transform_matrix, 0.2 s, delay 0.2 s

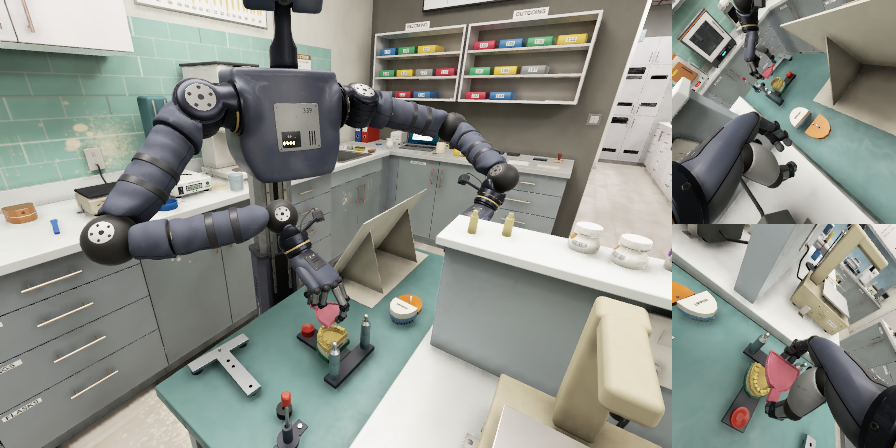R 385 -86 125, 0 0 -100, 94 34 0, 70, tips 15 5 124, 23 89 125, 6 90 125, -10 42 56, -22 42 51. L 431 301 170, 0 0 -100, 6 100 0, 23, tips 15 -28 124, 24 -66 126, 6 -66 125, -10 -40 66, -21 -39 59. Base. Camera 867 -377 566, -77 51 -39, 55 84 1
right matrix: -0.339 0.941 -0.002 0.385 0.941 0.339 0.005 -0.086 0.005 0.000 -1.000 0.125; gripper: 0.070; thumb: 0.015 0.005 0.124; index: 0.023 0.089 0.125; middle: 0.006 0.090 0.125; ring: -0.010 0.042 0.056; little: -0.022 0.042 0.051
left matrix: -0.998 0.063 0.000 0.431 0.063 0.998 -0.001 0.301 0.000 -0.001 -1.000 0.170; gripper: 0.023; thumb: 0.015 -0.028 0.124; index: 0.024 -0.066 0.126; middle: 0.006 -0.066 0.125; ring: -0.010 -0.040 0.066; little: -0.021 -0.039 0.059
base: 0.000 0.000 0.000

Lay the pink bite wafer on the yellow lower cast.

right matrix: -0.291 0.957 -0.001 0.385 0.957 0.291 0.004 -0.084 0.004 0.001 -1.000 0.084; gripper: 0.055; thumb: 0.015 0.016 0.124; index: 0.023 0.084 0.125; middle: 0.006 0.084 0.125; little: -0.021 0.041 0.051
left matrix: -0.998 0.063 -0.001 0.431 0.063 0.998 0.000 0.300 0.001 0.000 -1.000 0.171; ring: -0.010 -0.041 0.066
